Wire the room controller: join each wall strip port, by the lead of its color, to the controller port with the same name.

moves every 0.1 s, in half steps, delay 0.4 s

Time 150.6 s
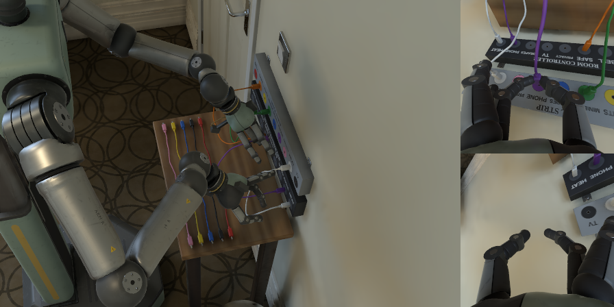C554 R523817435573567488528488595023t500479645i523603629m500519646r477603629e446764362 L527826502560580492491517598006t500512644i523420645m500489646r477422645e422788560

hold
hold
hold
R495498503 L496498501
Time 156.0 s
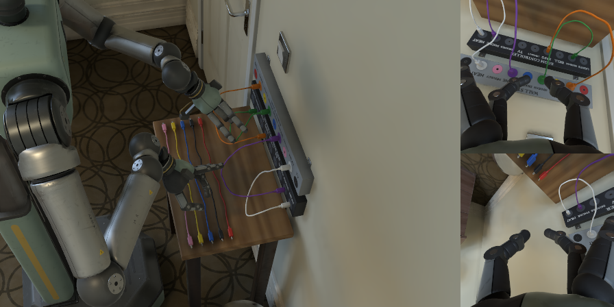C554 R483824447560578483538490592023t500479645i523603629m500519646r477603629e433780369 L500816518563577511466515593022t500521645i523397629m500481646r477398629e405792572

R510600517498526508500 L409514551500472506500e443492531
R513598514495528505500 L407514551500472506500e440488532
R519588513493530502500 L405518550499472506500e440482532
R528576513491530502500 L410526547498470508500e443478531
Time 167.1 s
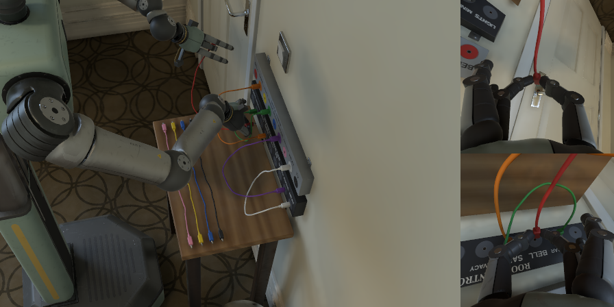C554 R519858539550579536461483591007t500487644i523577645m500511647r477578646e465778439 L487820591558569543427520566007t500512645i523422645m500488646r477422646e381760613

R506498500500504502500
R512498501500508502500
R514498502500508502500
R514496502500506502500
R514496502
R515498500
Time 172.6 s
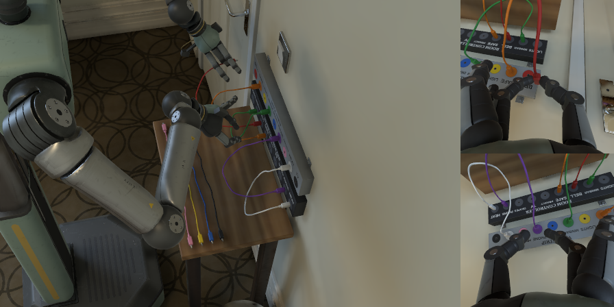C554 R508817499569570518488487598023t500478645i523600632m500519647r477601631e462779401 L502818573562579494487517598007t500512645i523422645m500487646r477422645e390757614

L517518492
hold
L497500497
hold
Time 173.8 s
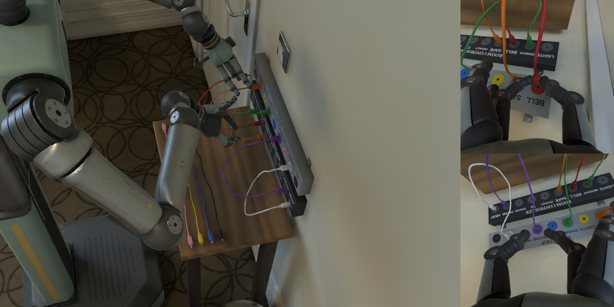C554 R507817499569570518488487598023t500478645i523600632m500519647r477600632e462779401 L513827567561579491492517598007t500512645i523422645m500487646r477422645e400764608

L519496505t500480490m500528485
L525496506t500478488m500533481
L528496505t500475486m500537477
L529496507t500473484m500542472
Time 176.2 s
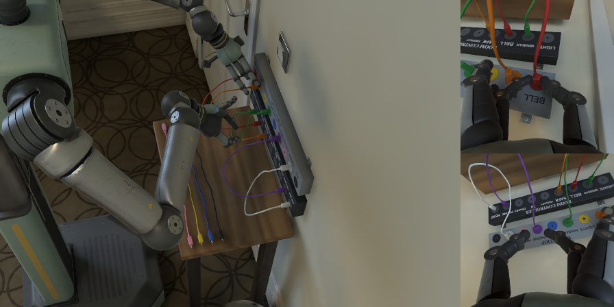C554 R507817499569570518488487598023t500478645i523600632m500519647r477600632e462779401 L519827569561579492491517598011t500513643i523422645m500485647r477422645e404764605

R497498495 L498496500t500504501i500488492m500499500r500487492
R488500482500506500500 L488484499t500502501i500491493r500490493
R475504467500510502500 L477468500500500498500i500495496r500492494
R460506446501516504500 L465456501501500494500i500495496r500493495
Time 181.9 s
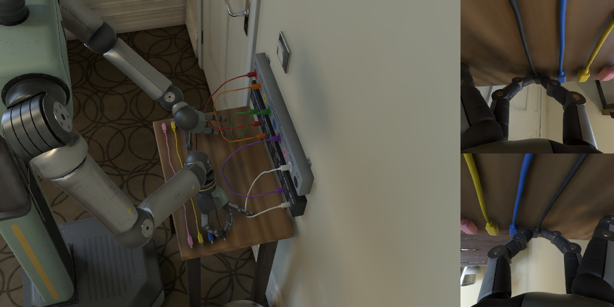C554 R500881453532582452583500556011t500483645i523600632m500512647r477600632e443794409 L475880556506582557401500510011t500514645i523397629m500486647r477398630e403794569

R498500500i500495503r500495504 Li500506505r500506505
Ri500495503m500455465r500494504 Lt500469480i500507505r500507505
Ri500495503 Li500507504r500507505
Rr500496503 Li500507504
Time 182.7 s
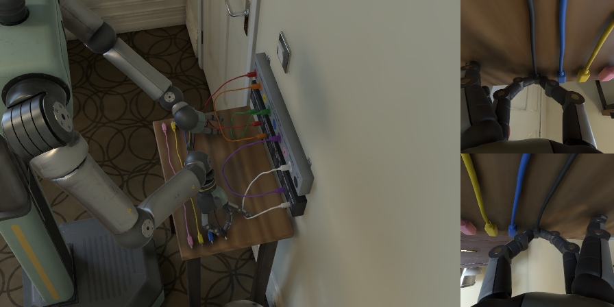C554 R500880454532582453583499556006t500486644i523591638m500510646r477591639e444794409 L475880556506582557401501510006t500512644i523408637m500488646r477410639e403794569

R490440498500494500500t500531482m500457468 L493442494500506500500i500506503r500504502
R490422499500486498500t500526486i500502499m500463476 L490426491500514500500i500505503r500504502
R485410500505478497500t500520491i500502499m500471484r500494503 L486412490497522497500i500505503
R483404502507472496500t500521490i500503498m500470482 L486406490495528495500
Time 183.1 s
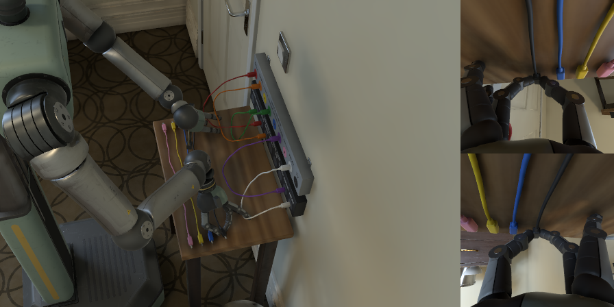C554 R499878453532582453583500556006t500486644i523586642m500510646r477587641e443794408 L474877556506582557401500510006t500512644i523414641m500488646r477415642e402794570

R477402500509468496500t500524488i500503498m500465478r500497501 L481404487494532492500i500503501r500502501
R471406501509468496500t500528485m500461474 L475406483494532492500
R455410499508468494500t500530482m500458469 L460410479495532495500
R441416495506470493500t500533480m500455465e469484445 L445418474497530495500
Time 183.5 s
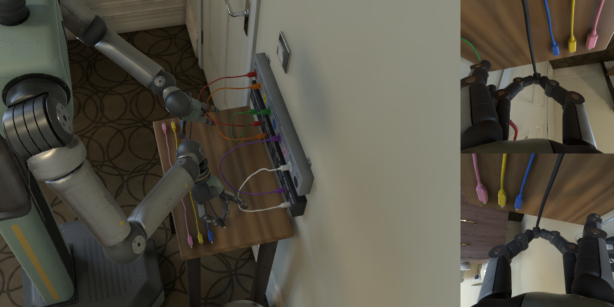C554 R497861454539583460575496566007t500486644i523585642m500510646r477579645e440794399 L472861555515583554403503523006t500512644i523420644m500488646r477419644e395793576

R430422491501470494500i500504498e472482449 L436424467499530496500
R433430489498472493500e481478454 L438430461500530498500
R458444487496478493500e495476464 L462442455500532500500
R492456483496486493500e504480474 L494456451502532499500e499508487
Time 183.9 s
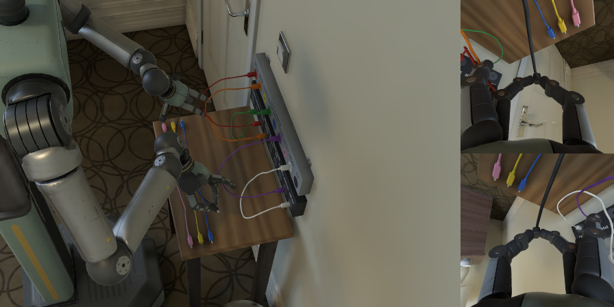C554 R489841454550583477556489582006t500486644i523585643m500510646r477577646e433791385 L466841551531584544412509546006t500512644i523423645m500488646r477420645e383790585

R527468482496494491500t500530482i500499501m500457468e513482483 L530470448502534499500e521520474
R552480480495498488500t500525487i500497502m500463476r500498501 L556480444502534499500
R565486479495500488500t500520490i500496502m500470483r500495502 L568486443500534498500
R569488478496498491500t500516493i500499501m500476488r500497501 L572490442500534498500
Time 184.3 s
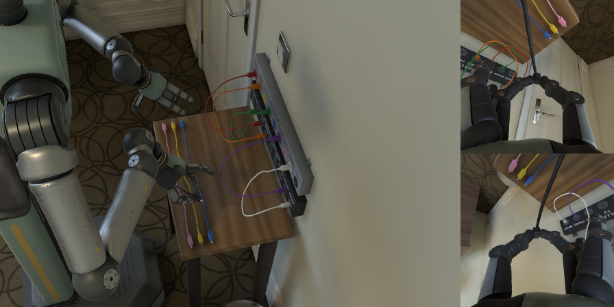C554 R478826452558580486539488591006t500486644i523588640m500510646r477577645e429786375 L456826542543583535425511566006t500512644i523422645m500488646r477420645e375787590

R569488478498496491500r500500499 L572490444499534496500
R566488477498496491500i500499500r500503499 L567488447498532493500
R565488479500496492500i500500499 L567488449496532493500
R565488481501494494500 L566490451496534493500
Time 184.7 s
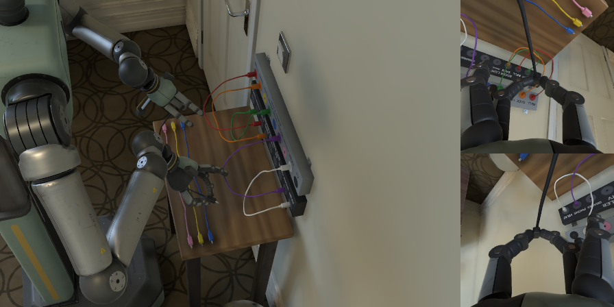C554 R491822448565575484536488592006t500486644i523585642m500510646r477574647e434782371 L468822529551582524445510583006t500512644i523422645m500488646r477420645e381792583

R562488483503492495500i500497501r500501500 L566494453496534493500
R556490483505492495500i500494503 L565498457496532493500
R547492485505494497500 L559510463498526493500
R535494490502496499500i500495502 L554522473499520496500
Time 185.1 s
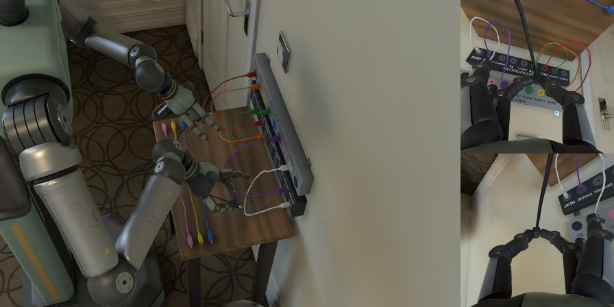C554 R504820443569571485533487594007t500486645i523584642m500510646r477576646e439776368 L482820519558581512464513592006t500512644i523422645m500488646r477420645e390795575

R521498497502496500500 L551538484498510500500
R512500501 L548552490
R508502502502498500500 L547558495498500501500
R505500503 L544560497
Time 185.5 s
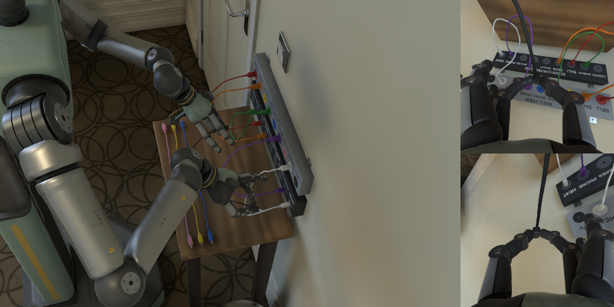C554 R518818439572569492527483595007t500486645i523580644m500510646r477577646e445767364 L498822508563578495489516598006t500512644i523422645m500488646r477420645e399795571

R503500503502498500500 L545560495500502502500
R503502503 L544560497
R505502503500498500500 L544560497
R505502503500498500500 L544560497
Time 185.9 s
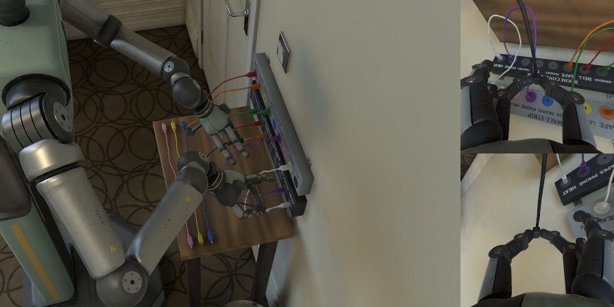C554 R522818439571570494526482595007t500486645i523577645m500510646r477577646e446765363 L510833505562578492491517598006t500511644i523422645m500488646r477420645e409791572

R505502503502498500500 L543556494
R503502503 L538550495
R501500502 L527536499
R500498502 L516522500
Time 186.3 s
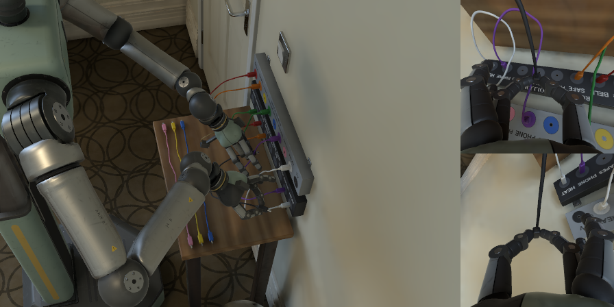C554 R523819440571570495524482595007t500486645i523577645m500510646r477577646e447765363 L520847503561579492492517598005t500511644i523422645m500488646r477420645e416789568

L506510501
hold
hold
hold
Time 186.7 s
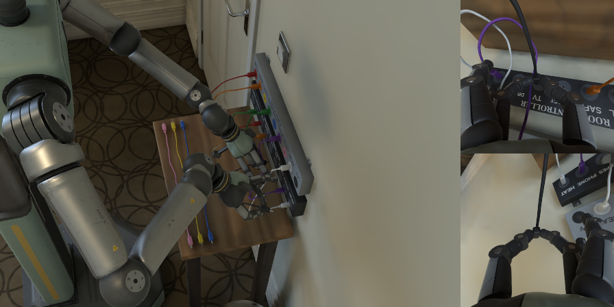C554 R524820440571570496524481595007t500486645i523577645m500510646r477577646e447764363 L529857502561579492492517598005t500511643i523422645m500488646r477420645e423787561

hold
hold
R497498503
hold
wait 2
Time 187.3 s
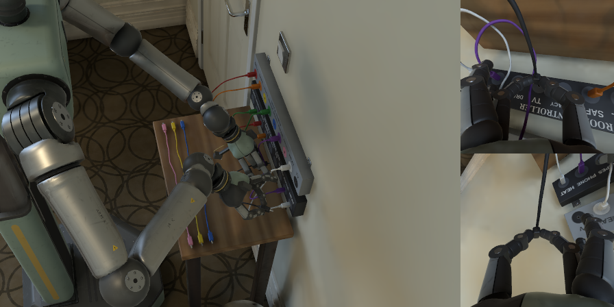C554 R524820440571570496524481595007t500486645i523577645m500510646r477577646e447764363 L529858502561579491492517598005t500511643i523422645m500487646r477420645e423787560

L498498501
hold
L503498505500498500500
L512500509500496500500
L518500511500496500500
L516498508
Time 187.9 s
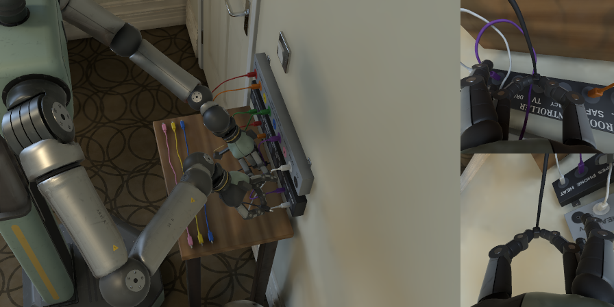C554 R524820440571570496524481595007t500486645i523577645m500510646r477577646e447764363 L529858502561579491492517598005t500510643i523422645m500487646r477420645e423787560

L515498508
L515498508
L517496506
L519496507
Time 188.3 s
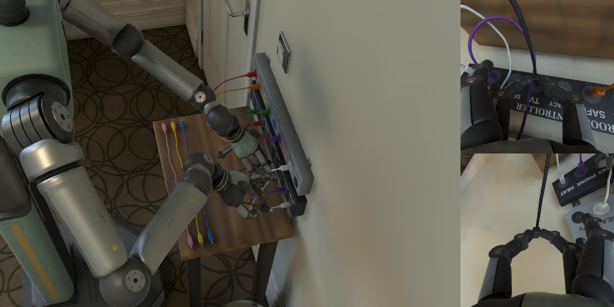C554 R524820440571570496524481595007t500486645i523577645m500510646r477577646e447764363 L532858504561579493490517598005t500510643i523422645m500487646r477420645e425787558

L523496508499498498500
L523496508
L522496510
hold
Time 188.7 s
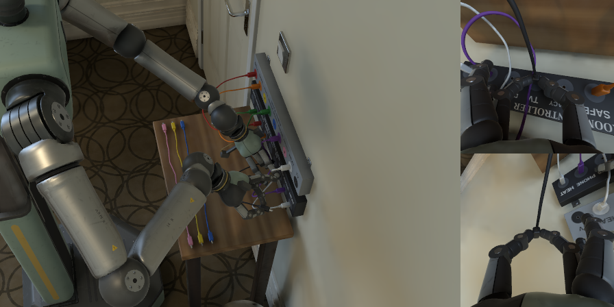C554 R524820440571570496524481595007t500486645i523577645m500510646r477577646e447764363 L534858505561579493490517598005t500510642i523422645m500487647r477420645e427785557

Lt500473484r500501500
hold
R501500502
Lr500502501
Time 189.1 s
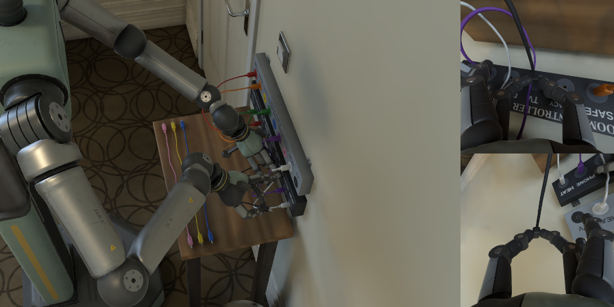C554 R524820440571570496524481595007t500486645i523577645m500510646r477577646e447765364 L535859505561579492490517598005t500509642i523422645m500486647r477420645e428785556

L518494509
L513494507
L509496506
L503496505
L499496504
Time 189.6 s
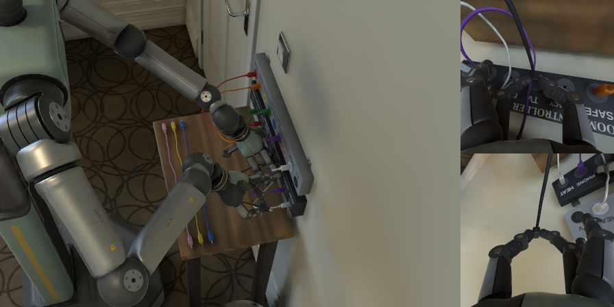C554 R524820440571570496524481595007t500486645i523577645m500510646r477577646e447765364 L535859505561579492490517598005t500509642i523422645m500486647r477421645e428785555

L495496503
L493496502t500476486i500498499m500544469r500498499
Lt500489495i500490495m500527485r500488494
Lt500505501i500482490m500504497r500480488
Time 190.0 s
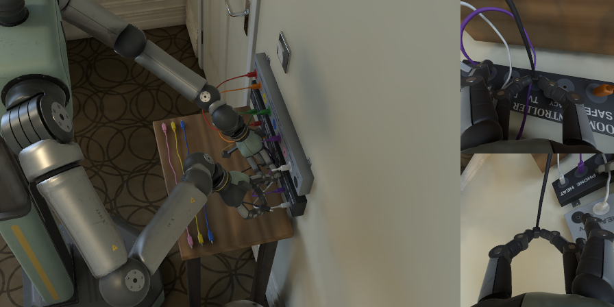C554 R525820440571570496524481595007t500486645i523577645m500510646r477577646e447765364 L535858505561579493490517598005t500509642i523422645m500486647r477422645e427785556

Lt500511503i500483490m500495500r500482488
Lt500512503i500487491m500494500r500485489
Lt500510502i500490493m500495500
Lt500505501
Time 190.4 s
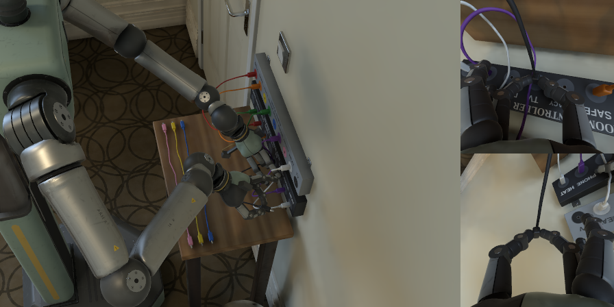C554 R525820440571570496524481595007t500486645i523577645m500510646r477577646e447765363 L535858505561579493489517598006t500510642i523417642m500486647r477416642e427786557

Lt500501500m500500499
L492490500m500501500
L481478501
R497498503500498500500e508494500 L470464503
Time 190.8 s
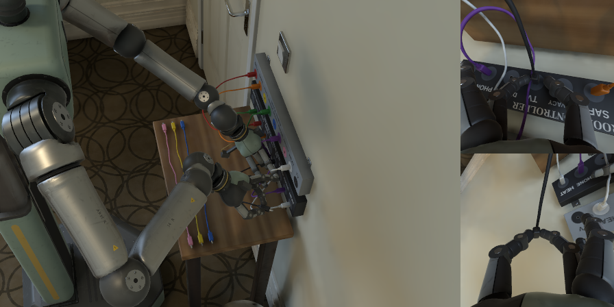C554 R524820440571570496524481595007t500486645i523577645m500510646r477577646e447764363 L535858505561579493489517598023t500521645i523400631m500480647r477398630e426786557

R499496506500494502500 L461452507
R503494511500486502500 L451438506
R506494516499480504500 L441426506
R508492517499476506500 L436418507
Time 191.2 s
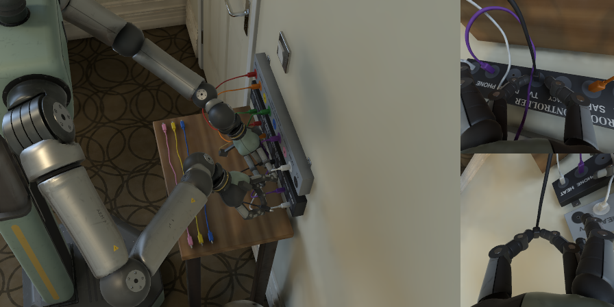C554 R524820440571570497524481595007t500486645i523577645m500510646r477577646e447764363 L532855505561579493489517598023t500521645i523398629m500480647r477398629e425786559

R510492519499470506500 L434416508
R511494521499468506500 L432416508500500498500
R511492523500468508500 L432416508
R513492524500468508500 L441428514501494496500
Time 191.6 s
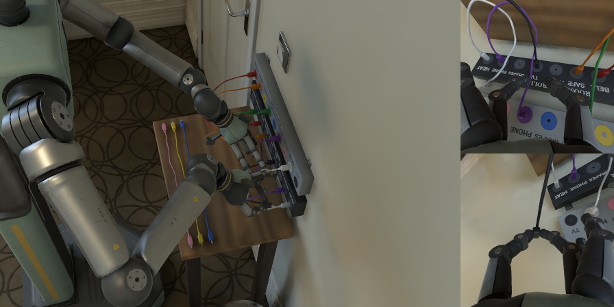C554 R526819443569572504513482598007t500486645i523577645m500510646r477577646e449763363 L521841506562578493490517598023t500521645i523398629m500481647r477397629e418788567

R513494522498468508500 L459450525503484495500
R511498521498468508500 L476470531505478497500
R513500522498468508500t500518492m500473485 L488486530507474498500
R514506524499472506500t500516493m500475487 L494494525507474498500
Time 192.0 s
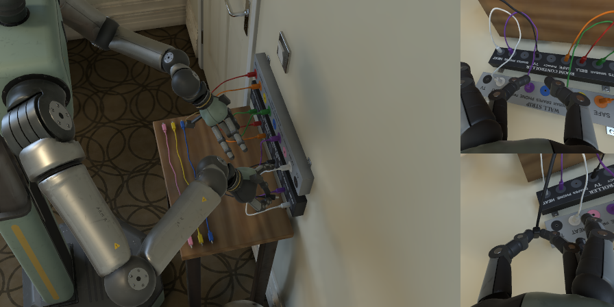C554 R529818448562576520490483598007t500486645i523577645m500510646r477577646e451760362 L507823508563577493489517598023t500521645i523398629m500481647r477397629e407792571

R517512529499482504500 L496498524505478497500
R520522534500490502500 L496500517502486499500
R522532536 L497498512502492499500
R517532531 L497498505
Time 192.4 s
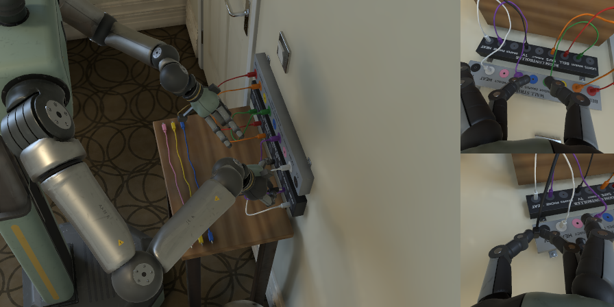C554 R532818453552579532468483593007t500486645i523577645m500510646r477577646e454758364 L502817515565575508473513595023t500521645i523398629m500481647r477397629e405791574

R514524520
R506514510
R501504504
hold
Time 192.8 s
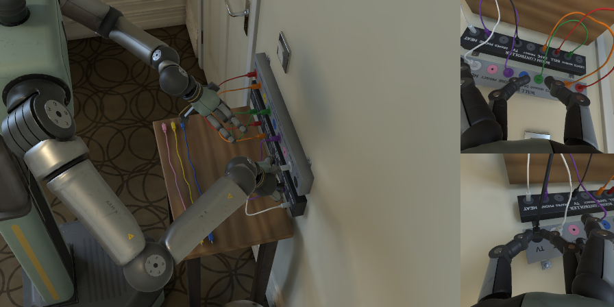C554 R537824460548580536462483591007t500486645i523577645m500510646r477577646e458762371 L502817518565574515464512593023t500521645i523398629m500481647r477397629e409787578

hold
hold
R507496504500500498500
R517494506500502498500
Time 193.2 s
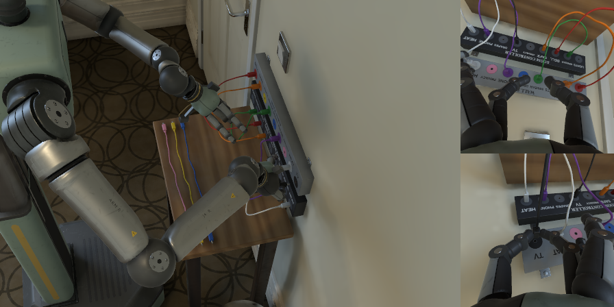C554 R538827462548580535462483591007t500486645i523577645m500510646r477577646e459764374 L502817518565574515465512593023t500521645i523398629m500481647r477397629e409787578

R519494507
R515496506
R513498505
R513498505
R515496506
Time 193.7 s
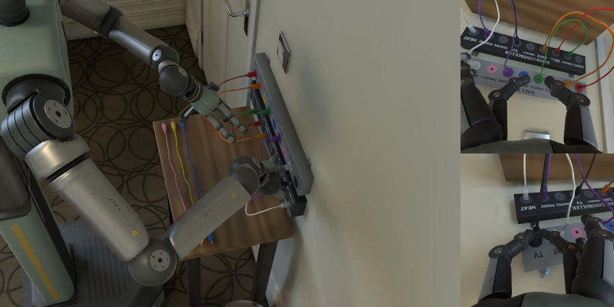C554 R540827463549580535462483591007t500486645i523577645m500510646r477577646e460765375 L502817518565574515465512593023t500521645i523398629m500481647r477397629e409787578

R519496505t500520491m500471483
R521498507t500523488m500466479
R521498507t500526486m500463475
R519496507t500528484m500459471
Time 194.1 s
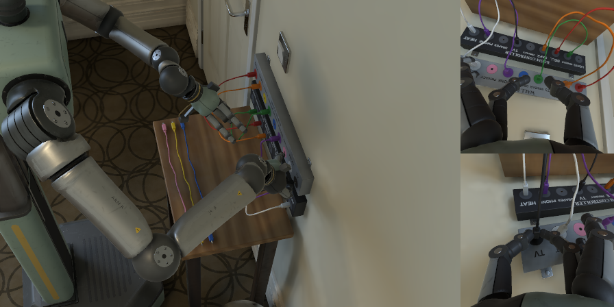C554 R544827464549580535462483591007t500486645i523577645m500510646r477577646e462765378 L502817518565574515465512593023t500521645i523398629m500481647r477397629e409787578

R519496507t500531482m500456467
Rt500532480m500454464
hold
R517496506
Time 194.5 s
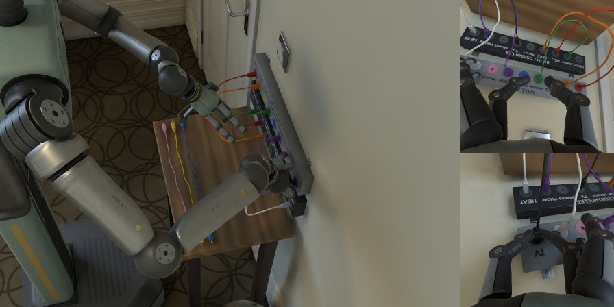C554 R545827464548580535462483591006t500486644i523577645m500510646r477577646e463765380 L502817518565574515465512593023t500521645i523398629m500481647r477397629e409787578

R513496505
R509496504
R503496503
R500496502
R495496503
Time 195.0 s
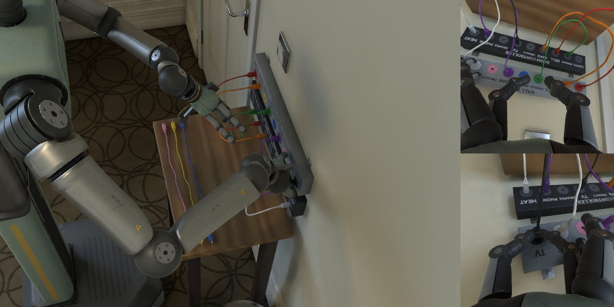C554 R545827464548580535462483591005t500487644i523577645m500511646r477577646e464765380 L502817518565574515465512593023t500521645i523398629m500481647r477397629e409787578

R493496502t500524487m500463476
R493496502t500509496m500486494
Rt500500499m500500501
Rt500500499m500501500
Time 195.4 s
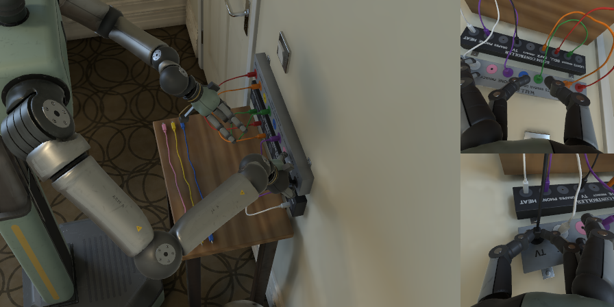C554 R545827464549580535463483591006t500487644i523577645m500510646r477577646e463765379 L503817518565574515465512593023t500521645i523398629m500481647r477397629e409787578

hold
Rt500501499m500501499
Rt500499500i500502499m500503500r500502499
Rt500495500i500509495m500507499r500509495
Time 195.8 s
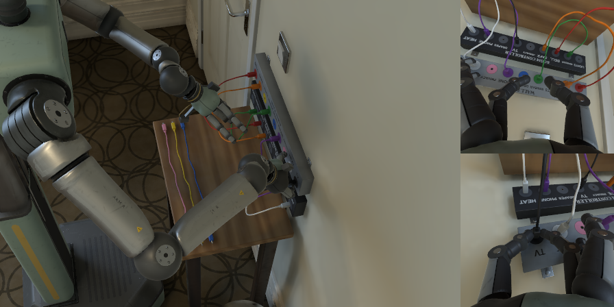C554 R545827464549580535463483591009t500484644i523577645m500512647r477577646e462765378 L502817518565574515465512593023t500521645i523398629m500481647r477397629e409787578

Rt500493501i500514493m500506500r500514492
Ri500518489r500514492
R496496499t500498500i500514491r500513491 L495500503500498500500
R489484493500500498500t500501500i500511492r500512491 L483502508500494502500
R481470487501500496500i500507495r500509493 L465502518500490502500
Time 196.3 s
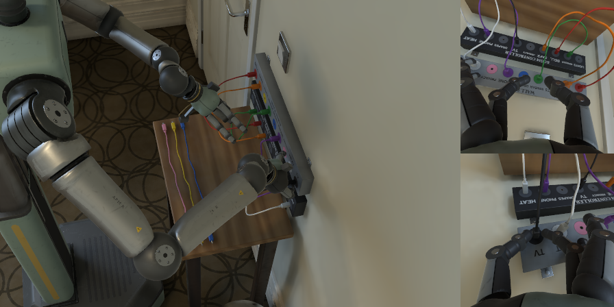C554 R545827464549580535463483591017t500481644i523582643m500516646r477582643e462765378 L502817518565574515465512593023t500521645i523398629m500481647r477397629e409787578

R470456480501502494500 L441504528499486504500
R460446478500502494500i500501499 L424508539499482506500
R444454477498508491500i500501499r500501499 L414510546499478506500
R431470480498516491500e472484462 L409512551499474506500
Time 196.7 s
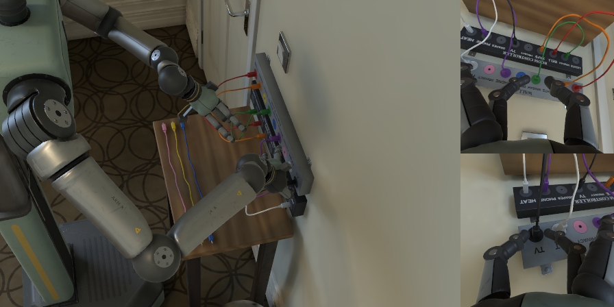C554 R543825463550579535462483591023t500478645i523600631m500519646r477598633e462764377 L500818519564575517462512592023t500521645i523398629m500481647r477397629e408788578

R421490486498526491500i500502498 L407512551497474505500
R418506491498530491500 L407512549497476505500
R415514493498532491500 L409512551499474506500
R416516491498534493500 L409516549499474506500
